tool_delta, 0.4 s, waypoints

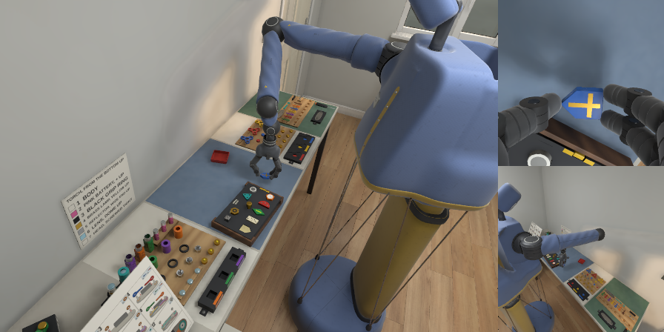R 152 1016 1188, 0 100 0, 100 0 -5, 42, tips 0 -32 176, 15 32 178, -15 33 178. Base. Camera 1901, 5 63 77, 100 -7 0

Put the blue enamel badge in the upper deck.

R438487483500500430485t500504498i500497499m500497499
